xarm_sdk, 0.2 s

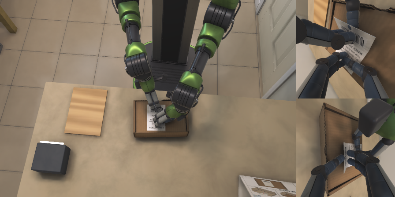R 543 -27 106, 52 38 -77, 77 18 61, 5, tips 0 -11 146, 12 11 147, -12 11 146. L 612 -6 86, 30 -58 -76, -33 69 -65, 0, tips 0 0 142, 12 -5 147, -12 -5 147. Base. Camera 947 14 1193, -37 -7 -93, -13 99 -2
right.set_servo_cartesian([542.7, -27.2, 106.1, 141.4, -11.4, 111.9])
right.set_gripper_position(32)
right.move_thumb(0.0, -10.7, 145.7)
right.move_index(11.5, 11.4, 147.0)
right.move_middle(-11.5, 11.1, 146.1)
left.set_servo_cartesian([611.7, -6.2, 85.8, -139.5, 0.8, -153.9])
left.set_gripper_position(0)
left.move_thumb(0.0, 0.1, 141.6)
left.move_index(11.5, -4.8, 146.7)
left.move_middle(-11.5, -5.1, 146.7)
base.move(0.0, 0.0, 0.0)

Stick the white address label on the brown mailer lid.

right.set_servo_cartesian([543.3, -27.5, 102.5, 150.4, -13.1, 110.0])
right.set_gripper_position(144)
right.move_thumb(0.0, -22.2, 144.8)
right.move_index(11.5, 17.1, 147.0)
right.move_middle(-11.5, 16.9, 146.5)
left.set_servo_cartesian([611.0, -7.9, 75.2, -140.1, 0.3, -153.9])
left.move_thumb(0.0, 2.8, 143.3)
left.move_index(11.5, 2.4, 144.0)
left.move_middle(-11.5, 1.6, 144.5)
